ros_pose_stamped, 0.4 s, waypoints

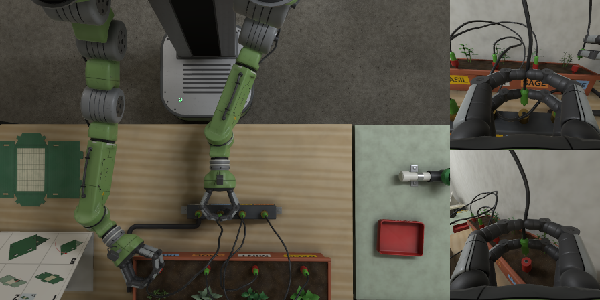R 757 -84 182, 70 71 3, 71 -70 -4, 0, tips 19 -8 130, 18 6 130, -18 11 128, -18 -12 129. L 606 92 129, 100 1 3, 1 -100 2, 0, tips 19 9 130, 18 -5 130, -18 -12 129, -18 11 129. Base. Camera 420 132 1183, -2 -2 -100, 0 100 -2
right_pose: {position: {x: 0.7573, y: -0.0840, z: 0.1821}, orientation: {x: -0.646, y: -0.255, z: -0.658, w: 0.291}}
right_gripper: {position: 0.0000}
right_thumb: {thumb_x: 0.0186, thumb_y: -0.0078, thumb_z: 0.1296}
right_index: {index_x: 0.0184, index_y: 0.0064, index_z: 0.1303}
right_middle: {middle_x: -0.0184, middle_y: 0.0106, middle_z: 0.1284}
right_ring: {ring_x: -0.0184, ring_y: -0.0124, ring_z: 0.1293}
left_pose: {position: {x: 0.6065, y: 0.0917, z: 0.1287}, orientation: {x: 0.696, y: 0.010, z: 0.718, w: 0.004}}
left_gripper: {position: 0.0000}
left_thumb: {thumb_x: 0.0191, thumb_y: 0.0086, thumb_z: 0.1295}
left_index: {index_x: 0.0184, index_y: -0.0055, index_z: 0.1298}
left_middle: {middle_x: -0.0184, middle_y: -0.0117, middle_z: 0.1289}
left_ring: {ring_x: -0.0184, ring_y: 0.0113, ring_z: 0.1287}
base: {forward: 0.0000, left: 0.0000, turn_left: 0.000}

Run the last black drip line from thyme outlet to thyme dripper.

right_pose: {position: {x: 0.7572, y: -0.0843, z: 0.1779}, orientation: {x: -0.648, y: -0.253, z: -0.657, w: 0.290}}
right_thumb: {thumb_x: 0.0186, thumb_y: 0.0089, thumb_z: 0.1169}
right_index: {index_x: 0.0184, index_y: -0.0196, index_z: 0.1093}
right_middle: {middle_x: -0.0184, middle_y: -0.0128, middle_z: 0.1110}
right_ring: {ring_x: -0.0184, ring_y: 0.0127, ring_z: 0.1111}
left_pose: {position: {x: 0.6045, y: 0.0913, z: 0.1240}, orientation: {x: 0.695, y: 0.007, z: 0.719, w: 0.009}}
left_thumb: {thumb_x: 0.0186, thumb_y: -0.0085, thumb_z: 0.1166}
left_index: {index_x: 0.0184, index_y: 0.0195, index_z: 0.1098}
left_middle: {middle_x: -0.0184, middle_y: 0.0127, middle_z: 0.1113}
left_ring: {ring_x: -0.0184, ring_y: -0.0131, ring_z: 0.1114}
base: {forward: 0.0002, left: 0.0000, turn_left: 0.000}
